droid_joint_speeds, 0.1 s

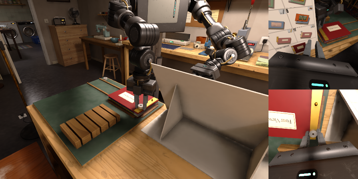R joints 81 14 -100 37 -75 5 150, 665 -268 55, 1 0 -100, 59 81 1, 25. L joints 56 5 -41 52 -59 -3 -162, 665 -68 135, 20 -86 -48, -98 -14 -15, 15. Torso joints 833. Base. Camera 1156 -391 413, -86 17 -48, 19 98 0

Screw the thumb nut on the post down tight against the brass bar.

[0.00, 0.02, 0.01, 0.03, 0.00, -0.01, 0.01, 0.86, 0.00, 0.00, 0.00, 0.01, 0.00, -0.01, 0.01, 0.87, 0.000, 0.000, 0.000, 0.00]
